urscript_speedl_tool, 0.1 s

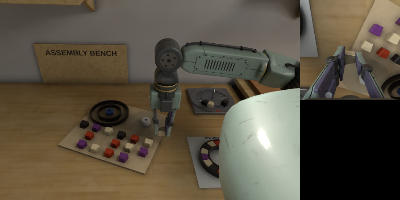R 53 472 529, 0 100 -1, -100 0 -6, 21. Base. Camera 543, 2 57 82, 100 -3 0

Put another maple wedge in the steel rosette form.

speedl(in_tool([-0.159, -0.080, 0.000, -0.01, 0.03, 1.74]), a=5)
rq_move(220)
set_base([0.000, 0.000, 0.00])
